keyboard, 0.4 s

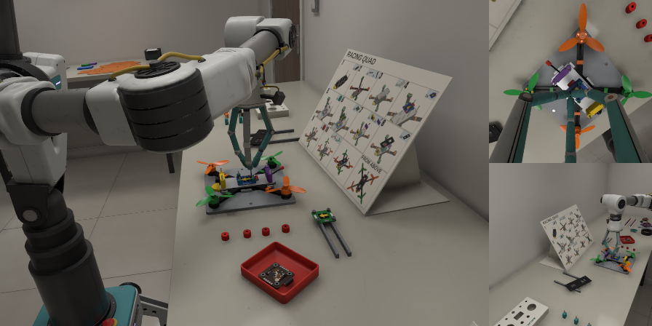R -14 371 788, -3 100 -1, -92 -3 -40, 4, tips 0 -9 199, 7 4 199, -7 5 199. Base. Camera 428, -3 42 91, 100 8 0

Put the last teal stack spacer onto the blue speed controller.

> f8 w2 x4
